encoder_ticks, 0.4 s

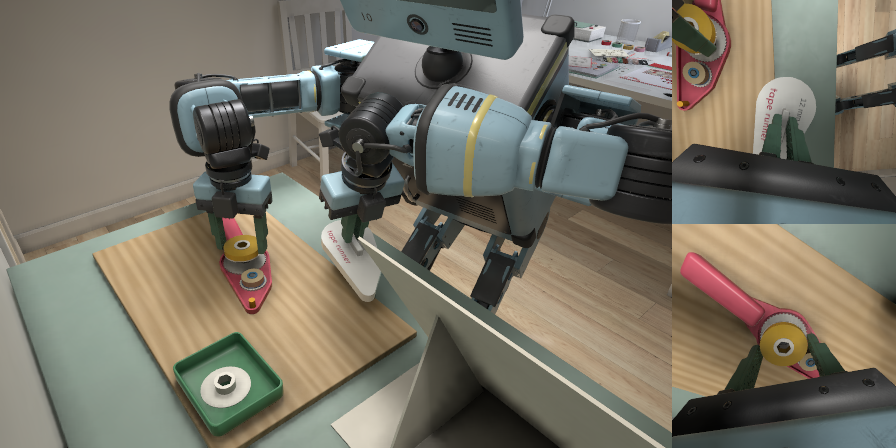R joints 128 32 -79 97 -86 101 -142, 533 -137 56, 0 1 -100, -47 88 1, 63. L joints 147 27 -96 107 120 -75 141, 436 25 96, -13 -26 -96, -89 45 0, 9. Torso joints 266. Base. Camera 945 428 544, -63 -54 -55, -65 76 -1
3502,2410,1151,3156,1069,3201,432,63,3723,2354,959,3267,3416,1194,3649,9,266,0,0,2048

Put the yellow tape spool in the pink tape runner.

3485,2416,1145,3163,1055,3186,430,53,3723,2354,959,3266,3416,1194,3649,0,266,0,0,2048
